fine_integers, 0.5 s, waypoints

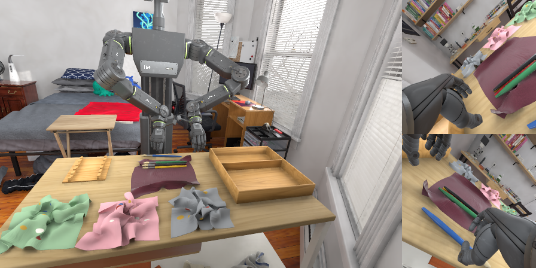R 363 -4 30, 1 0 -100, 99 -14 1, 14, tips 14 20 90, 14 56 91, 5 37 62, -8 34 55, -18 33 50. L 428 153 79, 17 0 -99, -99 0 -17, 44, tips 13 -11 105, 18 -67 105, 3 -68 105, -11 -68 102, -23 -70 91. Base. Camera 1273 -71 499, -89 26 -37, 25 96 8
36261,-448,3002,23683,20465,104,1356,1365,2019,9041,1438,5613,9117,534,3657,6197,-834,3372,5543,-1785,3281,5017,42805,15276,7906,-21354,21246,-1814,4405,1268,-1084,10454,1765,-6748,10510,325,-6750,10517,-1051,-6830,10172,-2323,-6975,9143,0,0,0

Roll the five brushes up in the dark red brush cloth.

36296,-544,2271,23798,20424,55,1271,1465,2119,9041,1438,5713,9117,534,3658,6297,-838,3383,5534,-1725,3288,5074,42791,15261,7899,-21355,21250,-1818,4415,1273,-1080,10455,1762,-6765,10511,329,-6756,10514,-1048,-6848,10174,-2317,-6991,9140,-8,-4,1
